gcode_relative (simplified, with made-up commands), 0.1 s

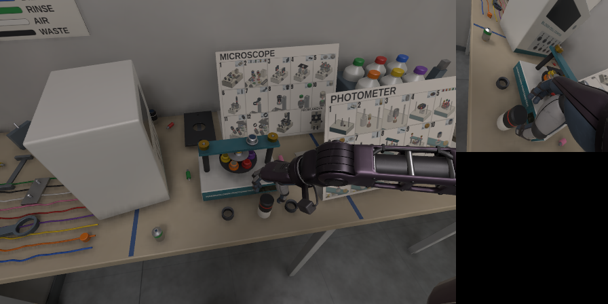R 385 -176 97, 0 0 -100, 76 65 1, 48, tips 13 9 105, 20 70 106, 5 70 105, -9 34 55, -18 33 50. Base. Head -12 48. Camera 127 -19 564, 66 -14 -74, -21 -98 0

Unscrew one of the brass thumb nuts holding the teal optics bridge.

G91 G1 X5.3 Y-1.6 Z11.2 A-0.1 B-0.4 C-7.0 S48.0
